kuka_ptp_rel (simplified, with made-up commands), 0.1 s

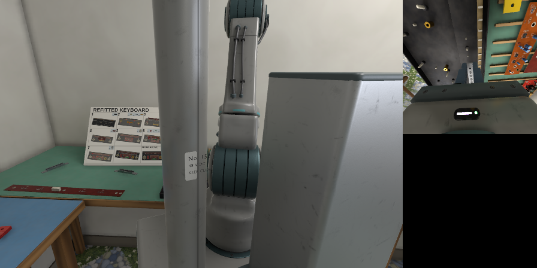R joints 31 23 0 128 -18 29 -82, 382 -231 68, -5 -15 -99, 92 -38 1, 13. Torso joints 491. Base. Camera -277 202 445, 90 -32 -30, -34 -94 1

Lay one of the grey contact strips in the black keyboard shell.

PTP_REL {A1 -0.65, A2 0.68, A3 -0.33, A4 0.36, A5 -0.46, A6 -0.96, A7 0.93}
GRIP(0.0)
